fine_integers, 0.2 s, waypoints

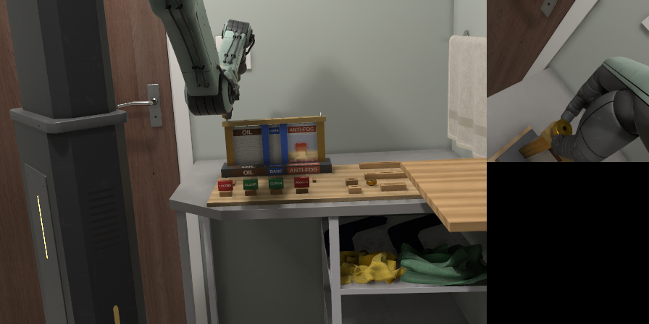R 513 519 206, 1 1 -100, 32 95 1, 10, tips 20 35 148, 21 74 151, 8 53 76, -13 51 68. Base. Camera -390 -937 444, 53 82 -23, 83 -56 -7
51259,51933,20555,5056,30869,153,977,2004,3478,14803,2083,7409,15058,791,5321,7645,-1344,5105,6750,0,0,0

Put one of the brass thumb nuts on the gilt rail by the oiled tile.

51266,51948,20138,5052,30865,157,0,2073,4643,14532,2292,6023,14654,782,5232,7707,-1341,5090,6775,-20,0,-4
